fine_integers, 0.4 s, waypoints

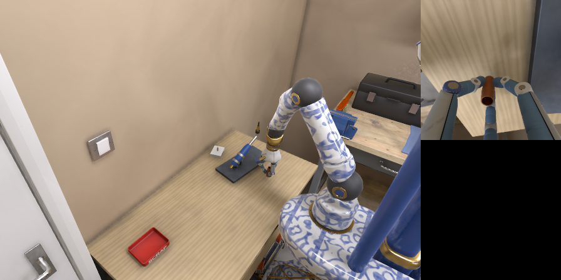R 383 -171 55, -1 -1 -100, 64 -77 0, 15, tips 0 -19 146, 11 6 146, -13 7 146. Base. Camera 67 807 977, 45 -66 -60, -82 -57 1
38252,-17111,5490,29495,10755,-245,1462,0,-1898,14607,1109,595,14586,-1261,690,14563,0,0,0

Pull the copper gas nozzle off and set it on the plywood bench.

38102,-16976,2309,30277,8540,-155,0,0,-164,13708,-689,-603,13383,451,-596,13360,-14,-3,0
